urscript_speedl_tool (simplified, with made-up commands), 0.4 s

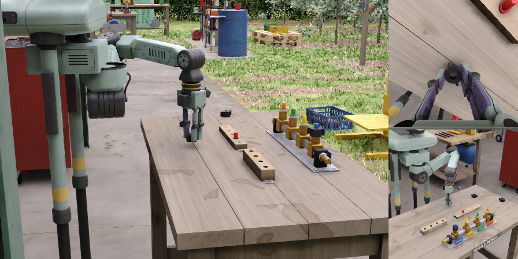R -12 474 1741, 0 100 0, 73 0 -68, 33. Base. Camera 518, 0 26 97, 100 1 0

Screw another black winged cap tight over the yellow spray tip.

speedl(in_tool([0.087, 0.168, -0.111, 0.00, 0.00, -0.88]), a=5)
rq_move(204)
set_base([0.000, 0.000, 0.000])
